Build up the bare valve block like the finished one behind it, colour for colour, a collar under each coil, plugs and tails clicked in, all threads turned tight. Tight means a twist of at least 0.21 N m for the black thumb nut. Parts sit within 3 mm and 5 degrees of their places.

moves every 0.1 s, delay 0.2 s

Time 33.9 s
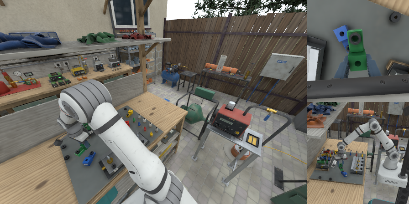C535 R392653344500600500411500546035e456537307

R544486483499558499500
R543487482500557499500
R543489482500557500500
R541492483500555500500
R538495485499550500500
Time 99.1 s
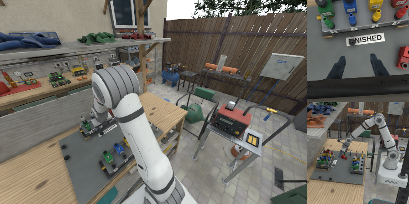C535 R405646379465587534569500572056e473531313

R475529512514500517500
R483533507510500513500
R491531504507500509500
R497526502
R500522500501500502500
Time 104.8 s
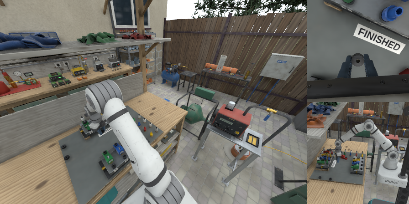C535 R406659374500600501509499600026e461541322

R535484470500444499500
R535485470500444500500
R535486470500444500500
R535487471500444499500
R535490471500444499500
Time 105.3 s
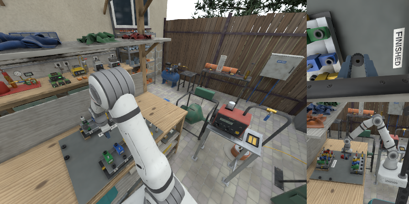C535 R424650358500600500421500561026e476528309

R534492471499445499500
R531495474499449499500
R527499477500456500500
R519505484500469500500
R511508491500482500500
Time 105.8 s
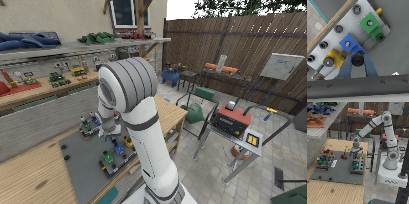C535 R441646344500600500405500470026e489521297

R504506497500492499500
R501502499
hold
hold
R500504500
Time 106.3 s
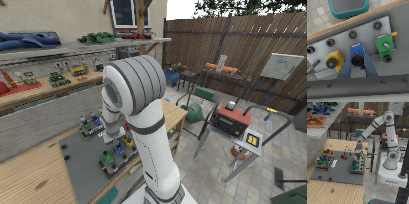C535 R446648340501600500414501448026e490521296

R500508500
R499510500
R499510500
R500509500500500501500
R500508500
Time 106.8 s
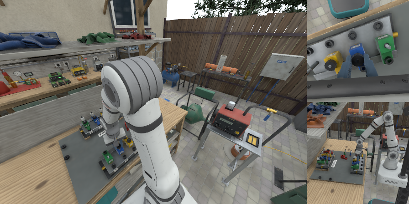C535 R445652340501600500414501449026e488522298

hold
R500501499
hold
hold
R500501500500525500500
R500501500499550500500
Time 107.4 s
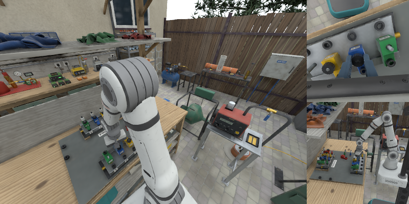C535 R445654340500600500414500449026e487522299

R500501500499562500500
R500501500500563500500
R501501500500563500500
R501501500500563500500
R501501500500563500500
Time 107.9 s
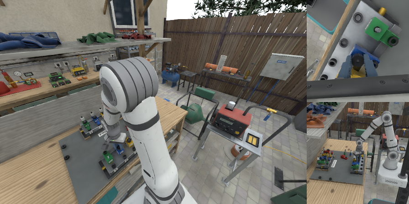C535 R446654340500600500406500535026e487522299

R501501500500563500500
R501501499500563500500
R501501499500563500500
R501501499499563500500
R501501499499563500500
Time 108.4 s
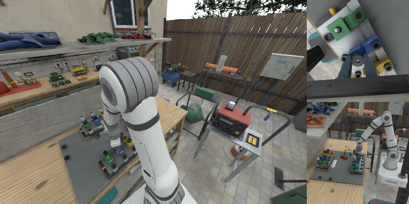C535 R446654340500600500490500599025e487522299

R501501499500563500500
R501501499500563500500
R501501499500564500500
R501501499500564500500
R501501499500563500500
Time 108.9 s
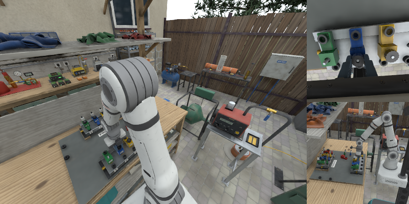C535 R446654340500600500585500552025e487522299

R501501499500563500500
R501501499500563500500
R500501499500560500500
R500501499500547500500
R500501499500532500500
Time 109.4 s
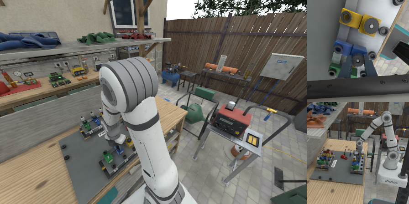C535 R446654340500600500590500456025e487522299

R500501499500523500500
R500501499499521500500
R500501499499521500500
R500501499500524500500
R500501499500538500500
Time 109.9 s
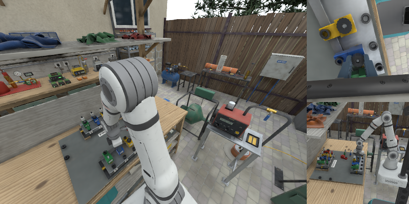C535 R445654340500600500546499411025e486523300

R500501499500553500504
R500501499500561500500
R500501499500559500510
R500501499500538500500
R500500500500515500500
